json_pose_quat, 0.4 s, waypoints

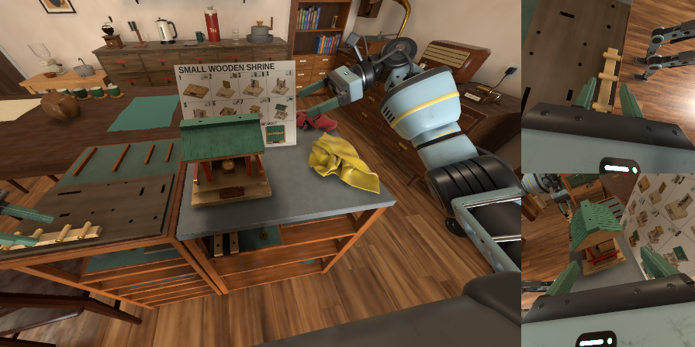R 657 -218 1027, 14 88 -45, 99 -16 -1, 110. L 476 436 872, 0 -61 -79, -100 0 0, 43. Base. Head -10 46. Camera 218 -14 1231, 68 -12 -72, -17 -98 0
{"right": {"position": [0.657, -0.218, 1.027], "rotation": [0.345, -0.649, -0.550, -0.398], "gripper": 0.110}, "left": {"position": [0.476, 0.436, 0.872], "rotation": [0.229, 0.670, -0.668, 0.230], "gripper": 0.043}, "base": [0.000, 0.000, 0.000], "head": [-0.175, 0.803]}

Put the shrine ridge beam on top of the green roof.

{"left": {"position": [0.478, 0.436, 0.841], "rotation": [0.229, 0.673, -0.666, 0.226]}}
